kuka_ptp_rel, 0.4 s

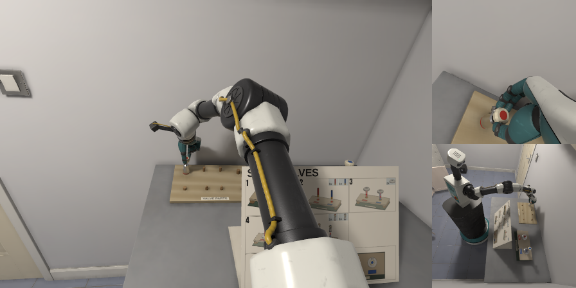R joints -49 134 54 -60 36 -128, 564 -599 946, 0 0 -100, 52 -86 0, 22, tips 15 28 124, 24 64 126, 6 66 125, -10 40 61, -21 40 55. Torso joints 280. Base. Head -55 26. Camera 90 -81 1405, 48 -73 -48, -81 -58 7

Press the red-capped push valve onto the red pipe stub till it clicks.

PTP_REL {A1 0.68, A2 -0.10, A3 0.12, A4 -0.20, A5 0.46, A6 -0.22}
GRIP(7.3)
SET_thumb({thumb_x 0.9, thumb_y 0.0, thumb_z -0.2})
SET_ring({ring_x 0.1, ring_y 1.0, ring_z -3.1})
SET_little({little_x -0.3, little_y 0.4, little_z -1.7})
